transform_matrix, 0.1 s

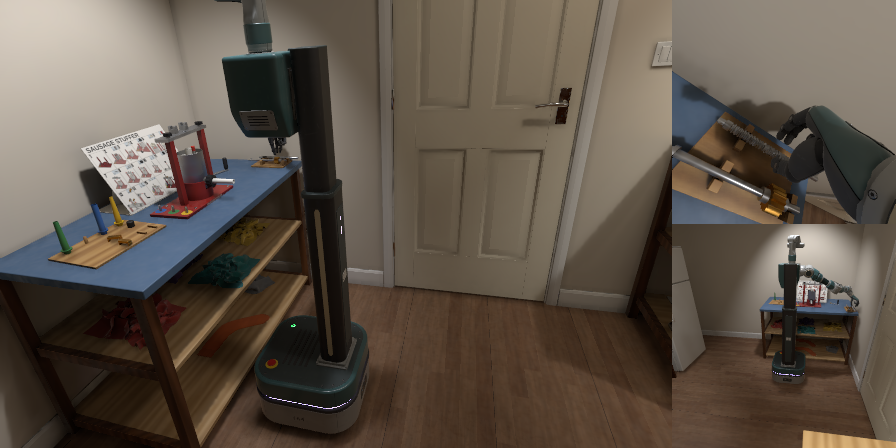R 397 -744 819, -1 0 -100, -2 -100 0, 28, tips 15 25 124, 24 68 126, 6 69 125, -10 40 66, -21 39 60. Base. Camera -496 1119 1349, 28 -86 -43, -96 -27 -7
matrix: 1.000 -0.018 -0.008 0.397 -0.018 -1.000 0.002 -0.744 -0.008 -0.002 -1.000 0.819; gripper: 0.028; thumb: 0.015 0.025 0.124; index: 0.024 0.068 0.126; middle: 0.006 0.069 0.125; ring: -0.010 0.040 0.066; little: -0.021 0.039 0.060
base: 0.000 0.000 0.000

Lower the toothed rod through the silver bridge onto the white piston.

matrix: 1.000 -0.009 0.003 0.396 -0.009 -1.000 0.006 -0.745 0.002 -0.006 -1.000 0.799; thumb: 0.015 0.026 0.125; middle: 0.006 0.068 0.125; ring: -0.010 0.040 0.067
